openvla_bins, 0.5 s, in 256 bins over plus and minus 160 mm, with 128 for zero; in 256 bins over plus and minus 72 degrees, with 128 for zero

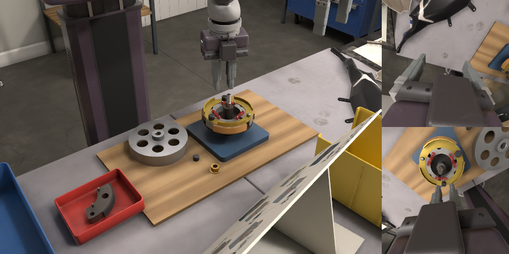R 74 -102 915, 3 80 60, -99 12 -11, 21. L 353 -261 1007, 3 80 60, -73 43 -53, 94. Base. Camera 596, -2 -80 -60

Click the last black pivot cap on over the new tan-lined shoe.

97 174 73 127 74 89 57 128 128 128 128 128 128 255 128 128 128
